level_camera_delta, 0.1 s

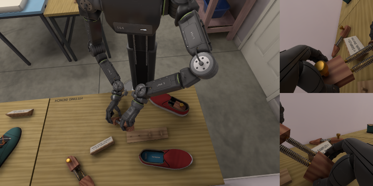R -174 873 317, 31 57 -76, -76 -33 -56, 48, tips 12 9 104, 19 69 106, 5 70 105, -9 36 47, -18 35 43. L -88 783 252, -2 88 -48, 76 32 57, 42, tips 13 -12 105, 20 -66 105, 5 -66 105, -9 -36 47, -19 -35 43. Base. Camera 918, -3 87 50, 100 4 0

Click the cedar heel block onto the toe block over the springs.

R500501500500500500485t503539487i499477496m500480495r500499500l500500500 L497505504500500500485t504461485i498521495m499520493r500501500l500500500 B500500500
